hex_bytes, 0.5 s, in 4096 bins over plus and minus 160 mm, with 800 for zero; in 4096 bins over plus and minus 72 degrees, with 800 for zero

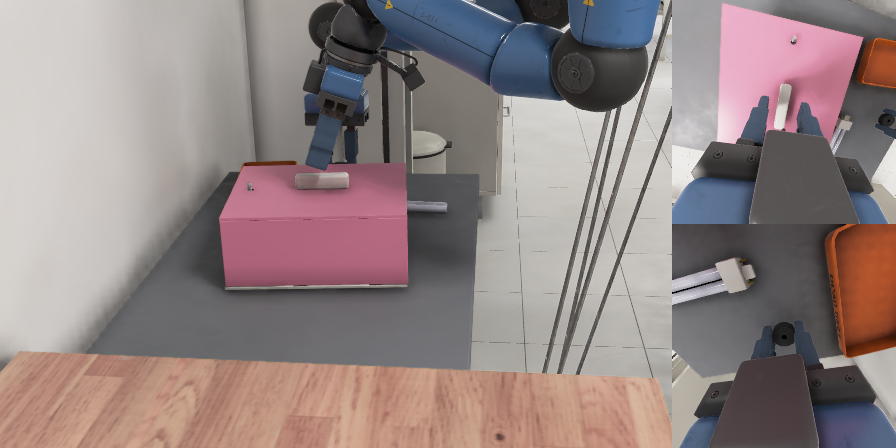R -15 484 1455, 0 100 0, -98 0 20, 29. L -38 380 1197, -34 94 2, 6 0 100, 41. Base. Camera 1372, -2 37 93, 100 4 0

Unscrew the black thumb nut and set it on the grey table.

8057FD8A0800800800FFF7FC806801800800800918800800800
